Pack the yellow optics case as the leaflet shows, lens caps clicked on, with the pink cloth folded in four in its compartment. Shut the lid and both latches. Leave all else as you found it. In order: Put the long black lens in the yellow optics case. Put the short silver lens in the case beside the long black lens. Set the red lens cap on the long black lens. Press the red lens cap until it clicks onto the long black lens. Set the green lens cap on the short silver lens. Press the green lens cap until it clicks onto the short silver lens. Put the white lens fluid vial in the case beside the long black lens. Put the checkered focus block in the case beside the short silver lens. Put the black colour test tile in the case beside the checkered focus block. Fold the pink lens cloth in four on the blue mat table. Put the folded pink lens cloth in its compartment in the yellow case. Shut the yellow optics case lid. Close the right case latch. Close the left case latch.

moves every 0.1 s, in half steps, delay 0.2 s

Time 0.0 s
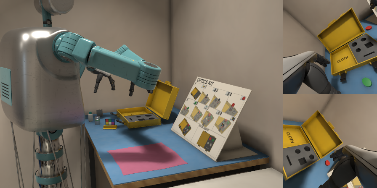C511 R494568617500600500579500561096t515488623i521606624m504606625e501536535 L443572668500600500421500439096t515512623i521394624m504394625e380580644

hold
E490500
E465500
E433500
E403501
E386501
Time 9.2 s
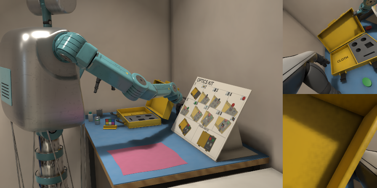C511 R553608650500592538594486532049t515515625i521578625m504579625e488553566 L443572668500600500421500439096t515512623i521394624m504394625e380580644

R496502509516504507500
R496502509516504507500
R496502509515506510500
R496500509512506509500
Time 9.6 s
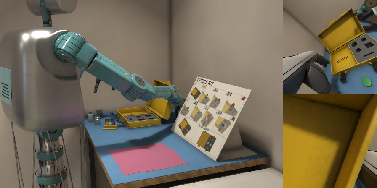C511 R551608653495587549595490528049t515515625i521578625m504579625e487553567 L443572668500600500421500439096t515512623i521394624m504394625e380580644

R496500509511504508500
R497502506510504506500
R497500504506502503500
hold
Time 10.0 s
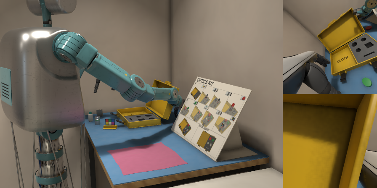C511 R550608656491582557597494524049t515515625i521578625m504579625e486554567 L443572668500600500421500439096t515512623i521394624m504394625e380580644

hold
Rt500504500i500498501m500498501
Rt500510500i500492501m500492501
Rt500513500i500488500m500488500
Rt500502500i500497500m500498500
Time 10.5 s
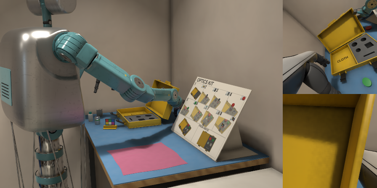C511 R550608656490580560597495523048t515515625i521578625m504579625e486554567 L443572668500600500421500439096t515512623i521394624m504394625e380580644

Rt500506499i500495499m500498499
Rt501513497i500492498m500496499
Rt502521494i499486496m500492498
hold
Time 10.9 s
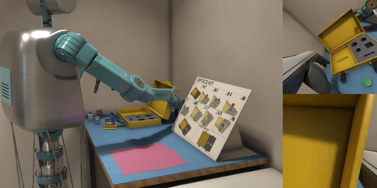C511 R550608656490580560597495523034t515523625i521571626m504572625e486554567 L443572668500600500421500439096t515512623i521394624m504394625e380580644

Rt501516496i499489497
Rt500512497i500491498m500494498
hold
hold
